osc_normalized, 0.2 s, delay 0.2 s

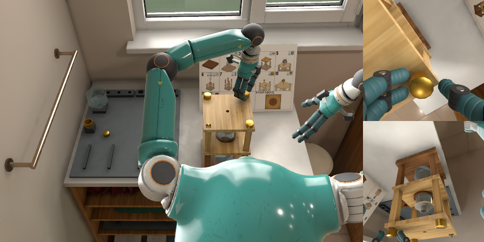R 328 -171 1133, 14 53 -84, -97 24 0, 126, tips 0 -75 146, 12 74 147, -12 74 147. L 470 3 1109, -1 -1 -100, 84 -54 0, 33, tips 0 25 146, 12 -24 147, -12 -24 147. Base. Camera -471 95 1971, 67 10 -74, 11 -99 -4

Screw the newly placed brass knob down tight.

[0.000, 0.000, 0.000, 0.000, 0.000, 0.000, -1.00, 0.000, 0.000, 0.000, 0.000, 0.000, 0.000, 0.000, 0.000, 0.000, -0.001, 0.007, -0.003, 0.004, -0.002, 0.710, 0.48, 0.000, 0.000, 0.000, 0.000, 0.000, 0.000, 0.000, 0.000, 0.000, 0.000, 0.000, 0.000]
